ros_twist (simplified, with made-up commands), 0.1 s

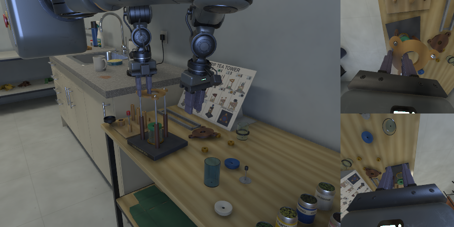R 351 -273 1008, -1 17 -99, -100 -8 0, 28. L 309 -18 1004, 0 0 -100, 97 -24 0, 28. Base. Camera -133 -895 1312, 50 78 -38, 84 -55 -2

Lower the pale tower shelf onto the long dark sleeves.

right_twist: {linear: {x: 0.000, y: 0.000, z: 0.000}, angular: {x: 0.00, y: 0.00, z: 0.00}}
right_gripper: {position: 0.028}
left_twist: {linear: {x: -0.001, y: 0.001, z: -0.024}, angular: {x: 0.00, y: 0.00, z: 0.00}}
left_gripper: {position: 0.022}
cmd_vel: {linear: {x: 0.000, y: 0.000}, angular: {z: 0.00}}
